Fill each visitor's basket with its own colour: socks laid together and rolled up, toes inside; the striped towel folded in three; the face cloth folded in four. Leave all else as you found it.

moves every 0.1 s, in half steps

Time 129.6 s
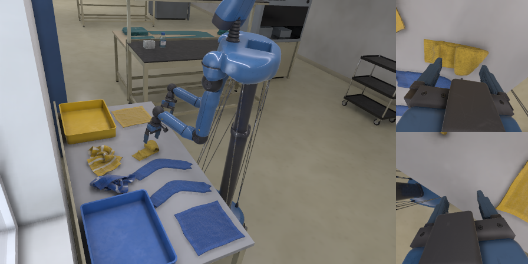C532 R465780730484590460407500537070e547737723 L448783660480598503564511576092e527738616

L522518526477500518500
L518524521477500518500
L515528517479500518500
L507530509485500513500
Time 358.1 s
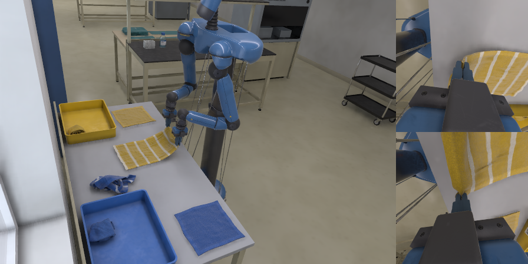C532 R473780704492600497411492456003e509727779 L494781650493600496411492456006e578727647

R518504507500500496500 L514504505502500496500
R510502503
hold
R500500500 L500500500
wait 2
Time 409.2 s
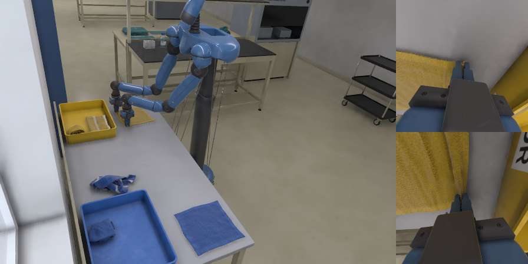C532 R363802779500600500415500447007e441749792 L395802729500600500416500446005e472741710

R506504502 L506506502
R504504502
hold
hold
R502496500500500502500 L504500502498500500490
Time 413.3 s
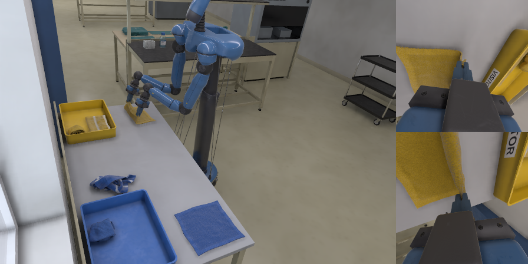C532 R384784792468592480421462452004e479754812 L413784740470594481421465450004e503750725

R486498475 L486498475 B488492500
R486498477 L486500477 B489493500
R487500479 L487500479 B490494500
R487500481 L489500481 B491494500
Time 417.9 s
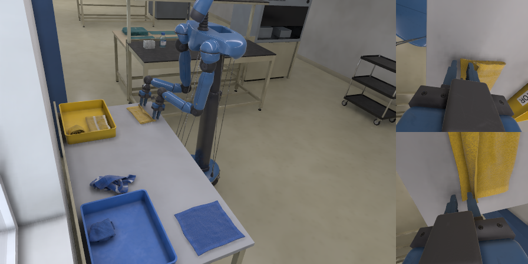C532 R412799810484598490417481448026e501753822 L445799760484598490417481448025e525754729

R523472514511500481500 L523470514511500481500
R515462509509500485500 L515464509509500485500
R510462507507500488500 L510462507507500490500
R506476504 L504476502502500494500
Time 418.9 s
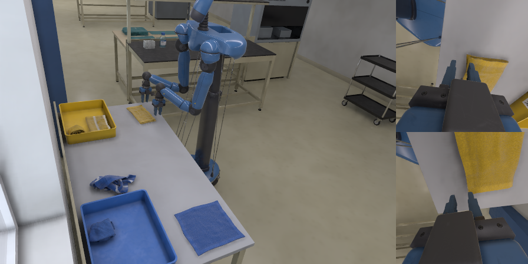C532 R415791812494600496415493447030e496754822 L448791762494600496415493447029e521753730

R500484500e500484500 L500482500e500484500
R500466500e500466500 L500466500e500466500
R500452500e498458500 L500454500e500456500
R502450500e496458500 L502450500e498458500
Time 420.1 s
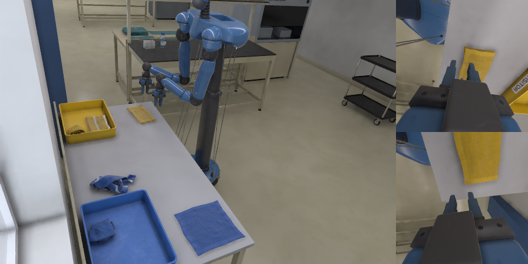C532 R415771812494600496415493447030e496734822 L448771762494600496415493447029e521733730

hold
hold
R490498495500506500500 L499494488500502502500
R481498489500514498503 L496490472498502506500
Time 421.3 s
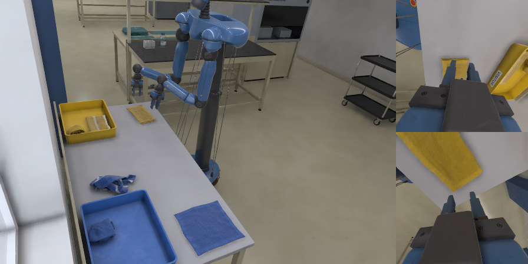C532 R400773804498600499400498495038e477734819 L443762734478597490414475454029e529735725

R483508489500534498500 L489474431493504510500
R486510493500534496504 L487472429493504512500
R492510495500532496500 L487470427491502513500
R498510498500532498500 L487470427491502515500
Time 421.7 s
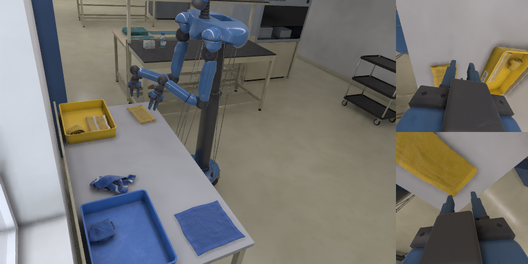C532 R397776802500600500402500520042e473734818 L440756718469594485416466458029e531735724

R500512498498534498500 L489468425491502517500
R502516500498534498504 L490464423491500519500
R500518500498534498500 L488464423488500521500
R500520498498534498503 L488462423488500521500
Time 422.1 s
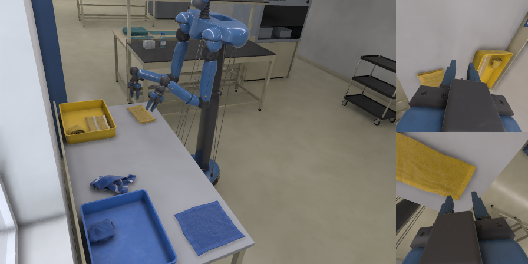C532 R397779802502600498411502545046e473734818 L438749702456587480421452462029e534735724

R500522498498534498500 L488460421488498521500
R502524498498534498500 L488458419490498521500
R502526498498534498500 L490456417490500521500
R502528498498534498504 L490454417488500521500
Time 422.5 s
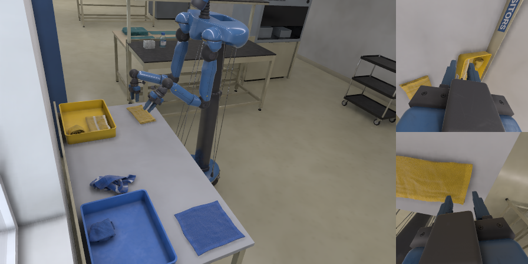C532 R397785801503600496426505567049e473734818 L435740684443578473430437466029e534735724

R502530498498534496500 L490454417488498521500
R502528498498532498500 L490454419489498519500
R500524498498526498500 L493462433491500515500
R502518498498518498500 L496472452495500512500
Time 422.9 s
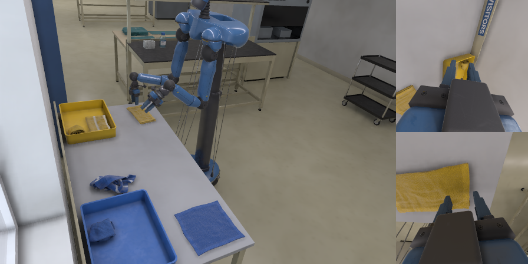C532 R397791801504600494443507582053e473734818 L433730667433567468440425471029e530735722

R500508498500510500500 L498484476498500506500
hold
hold
hold
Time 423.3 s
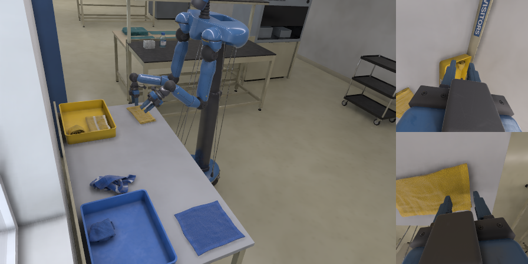C532 R397792801504600494447507585053e474734818 L433728663431564467442424472029e529734721

hold
R502514502
R504528502
R504538502
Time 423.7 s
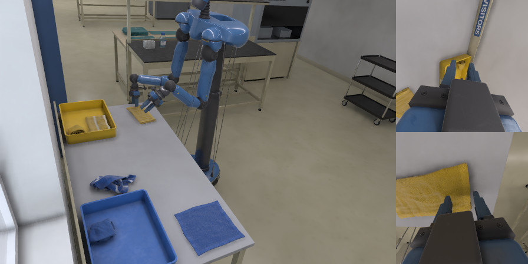C532 R397794801504600494447507585053e474734819 L433728664431564467442424472029e529734721

R504540504502500502500
R502532502
R502518500
R500508500
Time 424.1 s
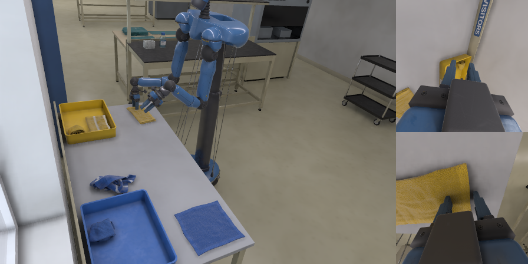C532 R398802801503600495447506585053e474734819 L433728664431564467442424472029e529734721

R500504500
hold
hold
R502502498500500500490
R504502494498500498482
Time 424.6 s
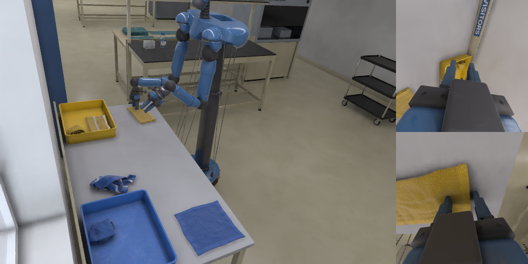C532 R398802801503600494447506584053e474734819 L433728664431564467442424472029e529734721

R505502492
R505502492498500498473
R507502492496500498500
R504502494496500498490
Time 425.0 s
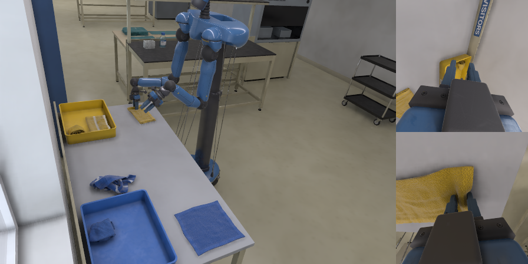C532 R399802799505600492447510584026e474734818 L433728663431564467442424472029e529734721

R504502496496500498490 L500500500
R504502496494500496500
R504502496
hold
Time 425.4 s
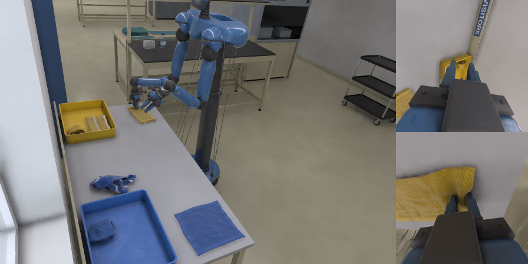C532 R400802799507599489447513584026e474734819 L433728664431564467442424472029e529734721

hold
R500502500500500500490
hold
R500502500500500500496
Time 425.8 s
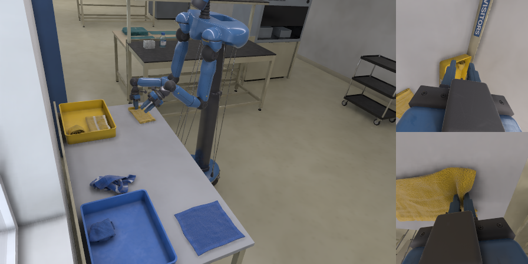C532 R400802799507599489447513584011e474734819 L433728663431564467442424472029e529734721

hold
hold
R502504500500500500495
R502504500500500500495
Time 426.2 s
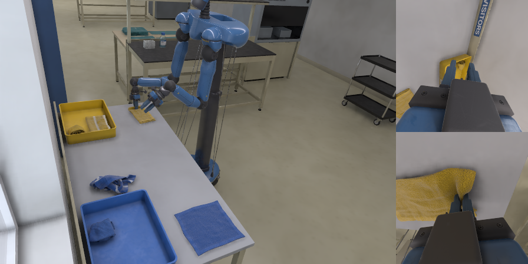C532 R400802799507599489447513584009e474734819 L433728663431564467442424472029e529734721

hold
hold
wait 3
R504494496502500500500
R507486490506500502500
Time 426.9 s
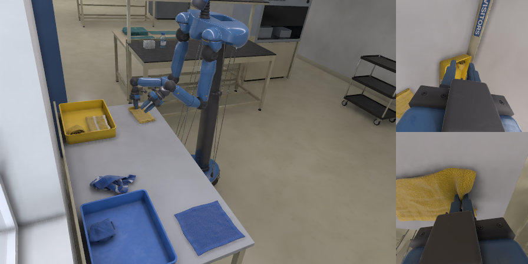C532 R400801798507599489447513584009e474734819 L433728663431564467442424472029e529734721

R509476487508500505500
R511466485510500507500
R511458483510500507500
R511458483510500505500
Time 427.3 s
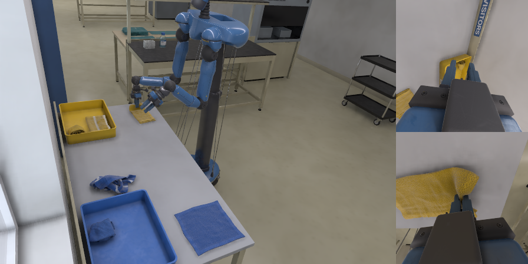C532 R402795795502600496447505585008e478734818 L433728663431564467442424472029e529734721

R511462481510500505500
R512466479510500507500
R516470477512500507500
R518472473514500507500
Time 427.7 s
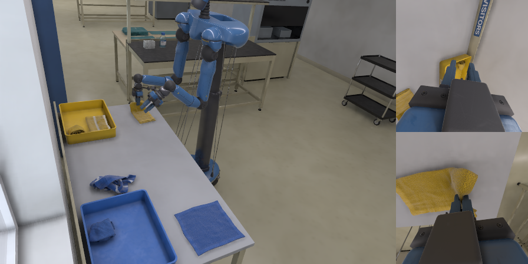C532 R404788791498600503447497585008e480734818 L433728663431564467442424472029e529734721

R520476471513500509500
R520482469513500509500
R520488467513500509500
R518490467513500509500
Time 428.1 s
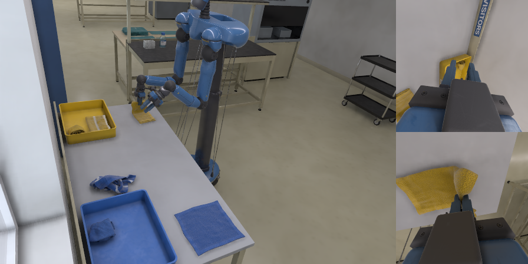C532 R409783784490599514448483584008e482734818 L433728663431564467442424472029e529734721

R520492467516500507500
R520492467514500507500
R516496471512500507500
R514498479508500505500
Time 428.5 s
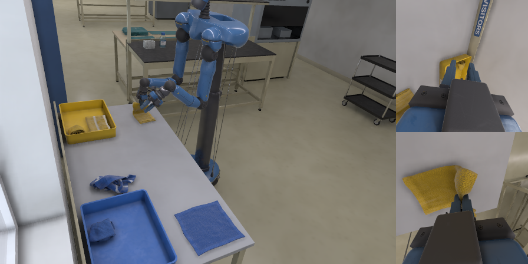C532 R413781777485596524449471581008e481734816 L433728663431565467442424472029e529734721

R509498491504500502500
R502500498
hold
hold
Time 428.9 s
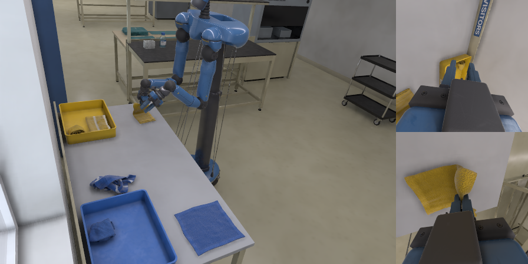C532 R414781775484595526450469581008e481734816 L433728663431564467442424472029e529734721

hold
R500498498
R505500492504500502500
R509504487510500507500
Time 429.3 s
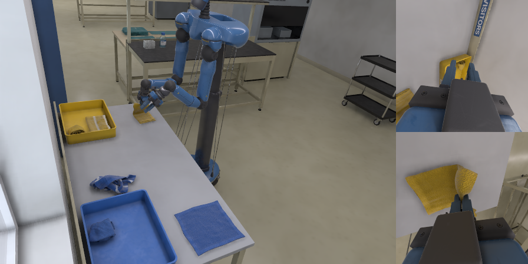C532 R415781774483595528450467580008e481734815 L433728663431564467442424472029e529734721

R513508481513500509500
R516510475517500509500
R518512473517500511500
R518514473517500511500
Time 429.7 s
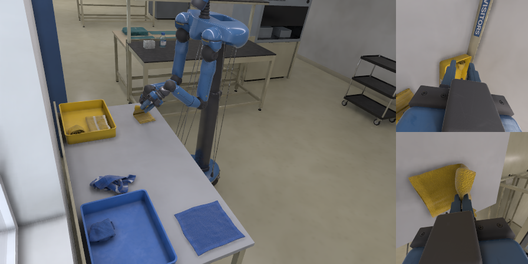C532 R418784769475589539453454575008e480734812 L433728663431565467442424472029e529734721

R518516475519500511500
R516518477519500511500
R516520479517500511500
R516524479517500511500
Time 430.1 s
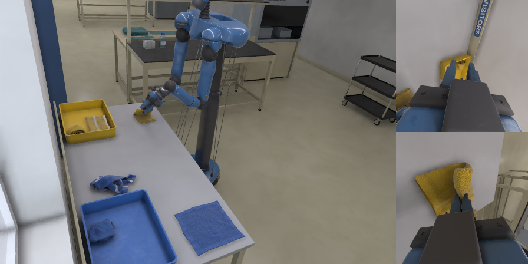C532 R422788764468580551458440568008e478733805 L433728663431565467442424472029e529734721

R514526479517500511500
R511526481517500509500
R513526483517500509500
R513528483515500509500
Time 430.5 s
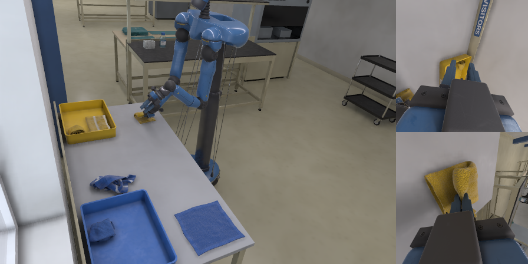C532 R425794760462569561463428559008e476731796 L433728663431565467442424472029e529734721

R509522487511500509500
R507516492508500505500
R504508496504500502500
hold
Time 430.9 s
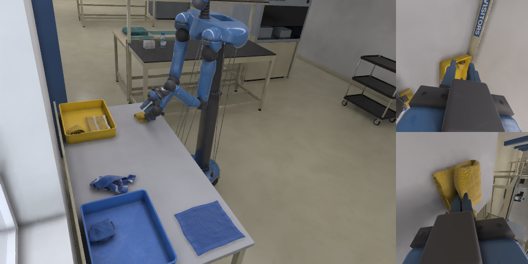C532 R426797758459564565466424555008e475728789 L433729663431565467442424472029e529734721

hold
hold
R502500498496500498500
R504500494492500495505
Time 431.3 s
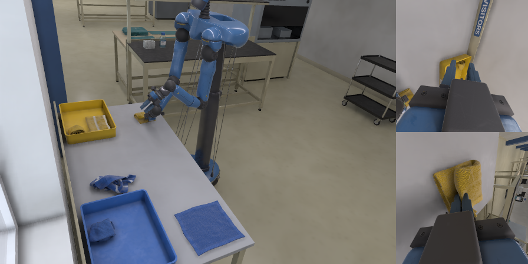C532 R426797758460566563465425556008e475729790 L433728663431564467442424472029e529734721

R502498494492500493500
R502496496492500493509
R502496498490500495500
R502498500490500495506
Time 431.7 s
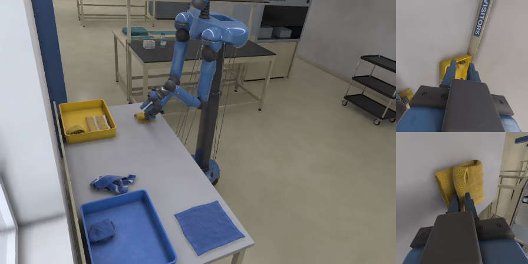C532 R427797757463572558462431561022e476730793 L433729663431564467442424472029e529734721

R500498498490500493500
R502498498488500493503
R504500494485500491500
R507500490481500489503
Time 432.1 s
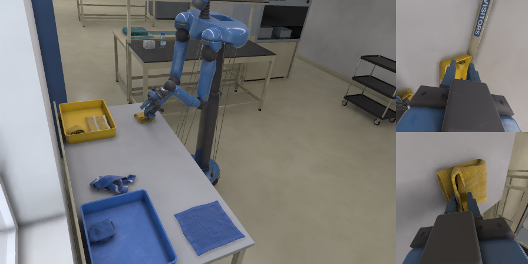C532 R427797756468580551458440568029e476731797 L433728663431564467442424472029e529734721

R509500487479500486500
R509500485479500486500
R511502483479500486500
R514502479479500486500
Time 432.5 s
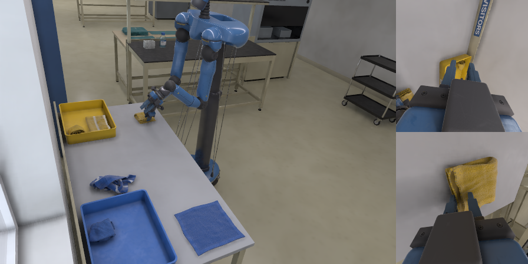C532 R430797752477590537452457576029e477732802 L433728663431564467442424472029e529734721

R516500473479500486500
R518502469479500486500
R518502471477500486500
R516496477477500486505
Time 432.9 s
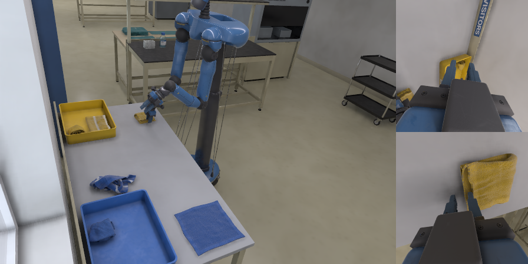C532 R433797747486596523449473582029e478733804 L433729663431564467442424472029e529734721

R509478485479500488500
R505456492481500489509
R502444498483500489500
R495440508485500489506
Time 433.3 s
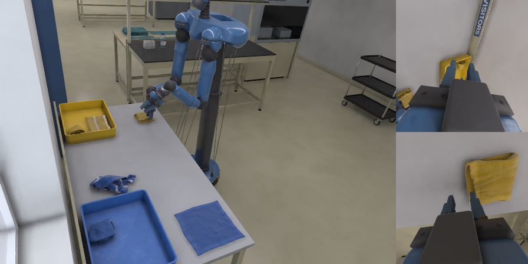C532 R434787745495600507447492584043e479733808 L433728663431564467442424472029e529734721

R482448531489500491500
R468458550490500495500
R466470554494500496500
R473480546496500498500
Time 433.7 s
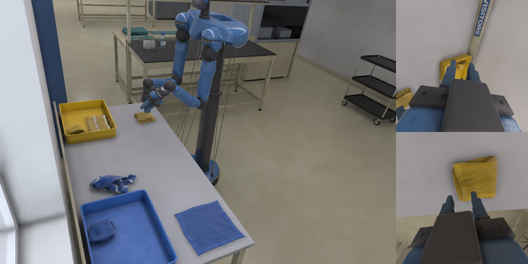C532 R428779754500600500447500585043e480734813 L433728664431564467442424472029e529734721

R484490527
R495498510500500500503
hold
hold
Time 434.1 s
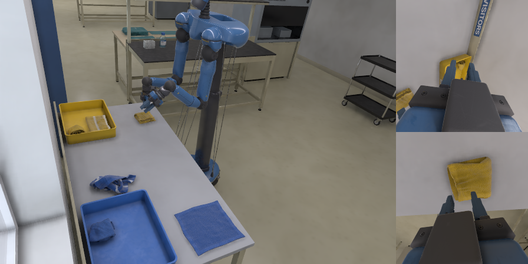C532 R427778757500600499447501585043e481734815 L433728663431564467442424472029e529734721

hold
hold
hold
hold
hold
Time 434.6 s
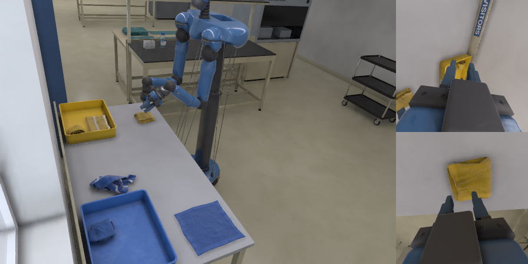C532 R427778757500600499447500585046e480734815 L433728664431564467442424472029e529734721

R489502517498500498503
R473508536496500498507
R462520549492500495500
R458528557490500493503
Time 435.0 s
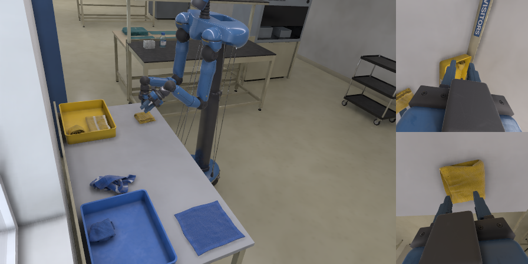C532 R422780763502600496447504585053e481734816 L433728663431564467442424472029e529734721

R464538554492500495500
R473544540492500495500
R482552529492500495500
R487554519494500498500
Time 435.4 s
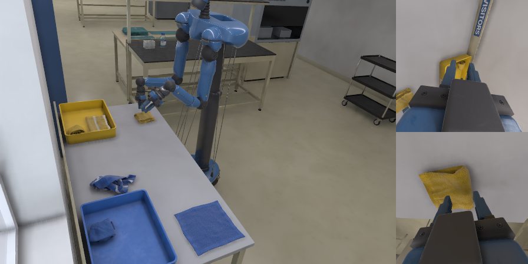C532 R416789772506599490447512584054e481734818 L433728664431564467442424472029e529734721

R495546510
R498536504
R500530502
R500524500
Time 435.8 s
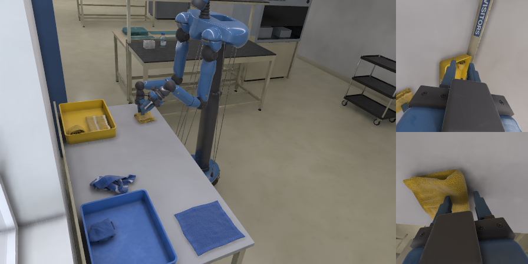C532 R414799774507599489447514584054e481734818 L433728663431564467442424472029e529734721

R500514500
R500508498
hold
hold
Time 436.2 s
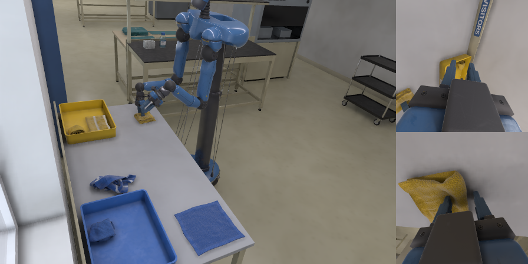C532 R414801774507599488447514584054e481734818 L433728664431564467442424472029e529734721

hold
R504502496498500498487
R507502492494500496475
R507500490490500493500
R507500490486500493470
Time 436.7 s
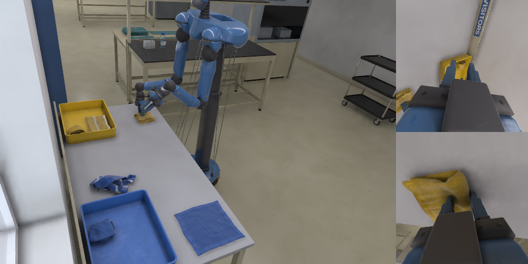C532 R415801772510598484448519583036e480734818 L433728663431564467442424472029e529734721

R505500492486500493500
R504502494488500493490
R504502496490500493490
R504502496492500493493
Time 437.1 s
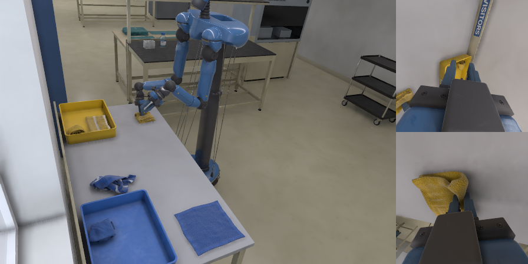C532 R416801771515596475449529581015e480734818 L433728664431564467442424472029e529734721

hold
hold
hold
R502502500500500500494
hold
